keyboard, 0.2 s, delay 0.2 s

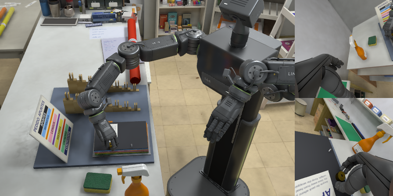R -134 926 786, 0 100 1, 64 0 -77, 26, tips 12 20 104, 20 58 105, 5 59 105, -8 35 55, -18 33 50. L 223 684 648, 0 100 0, 75 0 66, 81, tips 13 10 103, 18 -89 104, 3 -90 105, -11 -90 102, -24 -88 86. Base. Camera 990, 1 66 75, 100 -1 0

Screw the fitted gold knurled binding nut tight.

R> f1 e16 x11 thumb 0 3 0 index 0 -1 0 middle 0 -1 0
